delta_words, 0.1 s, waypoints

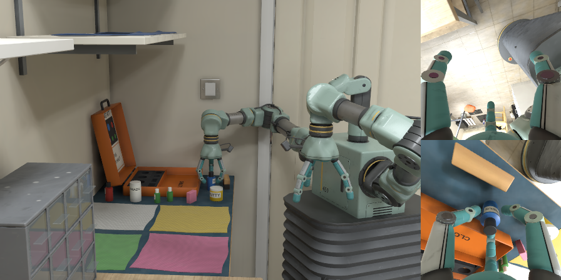R 5 596 2037, 0 100 0, -1 0 -100, 44, tips 0 -29 147, 26 15 147, -27 15 147. L 282 418 1317, -1 100 0, -17 0 99, 142, tips 0 82 147, 71 -41 147, -71 -41 147. Base. Camera 643, 0 21 98, 100 0 0

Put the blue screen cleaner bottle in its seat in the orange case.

R right 0 ccw 1 close 8t500505500i496498500m504498500 L left 1 tipaway 0 B500500500
